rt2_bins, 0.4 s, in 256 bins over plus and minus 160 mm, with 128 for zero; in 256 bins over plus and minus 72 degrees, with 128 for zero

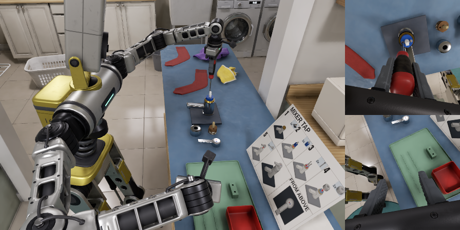R 448 -209 276, 0 71 -71, 100 0 1, 55. L 444 492 281, 0 1 -100, -26 -97 -1, 29. Base. Camera 456 -671 882, -14 77 -62, 98 18 0

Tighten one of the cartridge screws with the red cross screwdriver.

0 128 128 128 128 128 128 127 128 128 128 128 128 86 211 128 128 128
